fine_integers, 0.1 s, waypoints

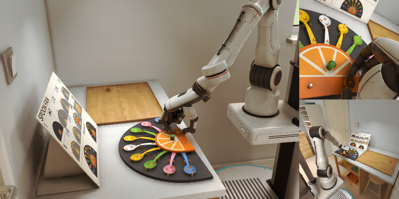R 508 212 27, -1 0 -100, 91 -42 -1, 15, tips 23 39 155, 25 89 156, 9 62 96, -14 58 86, -30 58 78. Base. Camera 732 1252 627, -10 -91 -39, -99 12 -2
50800,21245,2698,-26484,-16837,209,1525,2319,3873,15463,2530,8903,15641,919,6154,9621,-1404,5763,8623,-3016,5761,7778,0,0,0

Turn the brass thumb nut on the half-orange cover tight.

50867,21266,2794,-22188,-22260,-14,984,2421,4461,15428,2479,8665,15656,919,6154,10321,-1404,5663,9223,-3016,5611,8328,17,-43,2
